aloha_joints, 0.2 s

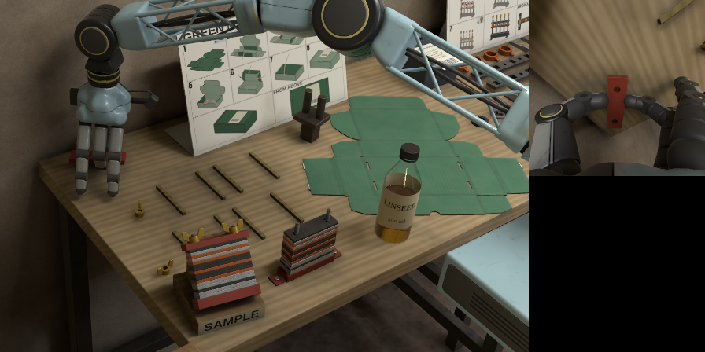R joints -18 72 34 44 -32 71 -102, 854 465 26, -3 3 -100, -80 59 4, 22, tips 0 -25 158, 30 102 173, 0 21 159, -30 103 173. Torso joints 511. Base. Camera -396 1070 1030, 62 -51 -60, -58 -81 8
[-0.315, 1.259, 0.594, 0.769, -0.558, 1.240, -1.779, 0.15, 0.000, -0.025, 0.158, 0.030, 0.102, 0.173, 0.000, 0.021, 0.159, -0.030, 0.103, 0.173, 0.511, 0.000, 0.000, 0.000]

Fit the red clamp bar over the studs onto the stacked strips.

[-0.290, 1.182, 0.631, 0.831, -0.577, 1.267, -1.812, 0.05, 0.000, -0.011, 0.151, 0.030, 0.098, 0.175, 0.000, 0.000, 0.148, -0.030, 0.101, 0.174, 0.511, 0.000, 0.000, 0.000]
